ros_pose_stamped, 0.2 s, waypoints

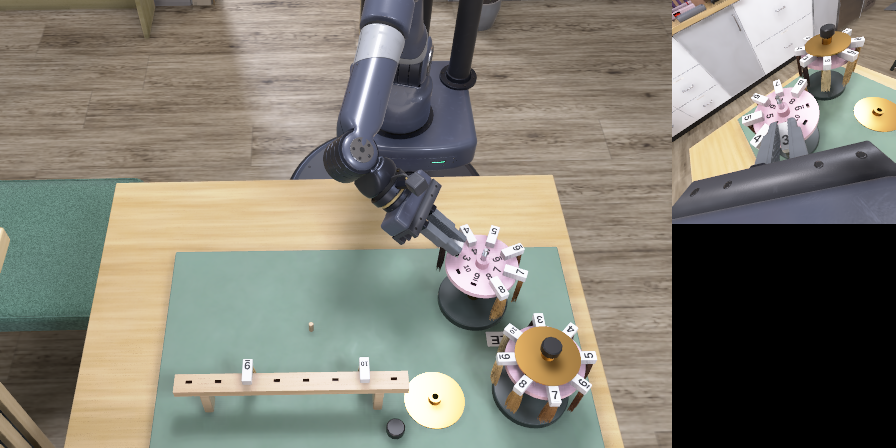R 606 42 160, 35 76 -55, 91 -42 -1, 14. Base. Camera 1304 -160 1144, -60 1 -80, 1 100 0
pose: {position: {x: 0.6060, y: 0.0419, z: 0.1600}, orientation: {x: -0.744, y: -0.472, z: -0.396, w: 0.258}}
gripper: {position: 0.0136}
base: {forward: 0.0000, left: 0.0000, turn_left: 0.000}

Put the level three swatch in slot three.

pose: {position: {x: 0.6057, y: 0.0411, z: 0.1584}, orientation: {x: -0.745, y: -0.471, z: -0.396, w: 0.257}}
gripper: {position: 0.0087}
base: {forward: -0.0002, left: 0.0001, turn_left: 0.000}
